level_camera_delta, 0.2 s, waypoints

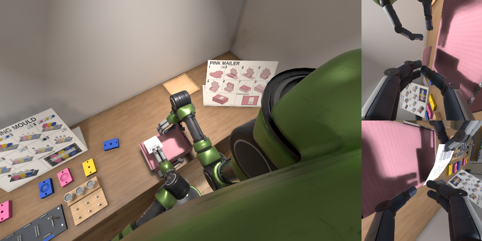R -94 759 362, -61 72 -33, -63 -70 -34, 20, tips 0 -19 146, 12 18 147, -12 18 147. L -119 745 252, -50 21 84, 10 98 -18, 0, tips 0 5 145, 12 -7 147, -12 -7 146. Base. Camera 901, 0 87 49, 100 0 0

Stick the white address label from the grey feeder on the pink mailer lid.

R500500500500500500501t500499500i500501501m500500500 L500500500500500500500t500488494i500514493m500513494 B495459500
